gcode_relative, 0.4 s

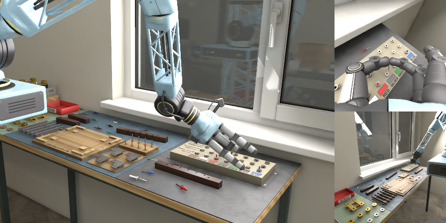R 578 -550 81, 46 -67 -58, -78 -62 9, 0, tips 0 -13 157, 30 95 176, 0 7 160, -30 95 176. Camera -449 -945 509, 80 53 -27, 55 -83 2

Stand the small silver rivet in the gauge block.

G91 G1 X1.7 Y1.0 Z-2.3 A-0.1 B-1.9 C-1.3 S0.0
